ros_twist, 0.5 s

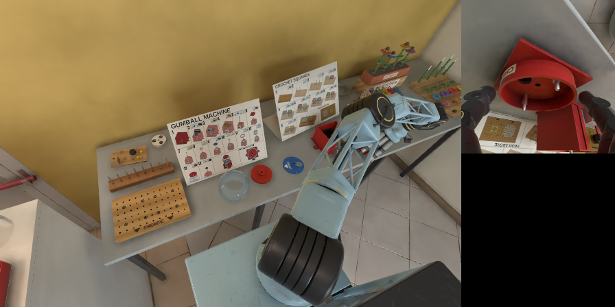R 444 -766 42, 42 34 -84, -62 78 0, 125, tips 0 -76 176, 30 124 157, 0 73 178, -30 124 157. Base. Camera 9 175 921, 56 -23 -80, -38 -93 0

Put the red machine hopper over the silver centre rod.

twist: {linear: {x: 0.002, y: 0.001, z: -0.010}, angular: {x: 0.00, y: 0.00, z: 0.00}}
gripper: {position: 0.116}
thumb: {thumb_x: 0.000, thumb_y: 0.013, thumb_z: 0.000}
index: {index_x: 0.000, index_y: 0.000, index_z: 0.000}
middle: {middle_x: 0.000, middle_y: -0.009, middle_z: 0.000}
ring: {ring_x: 0.000, ring_y: 0.000, ring_z: 0.000}
cmd_vel: {linear: {x: 0.000, y: 0.000}, angular: {z: 0.000}}
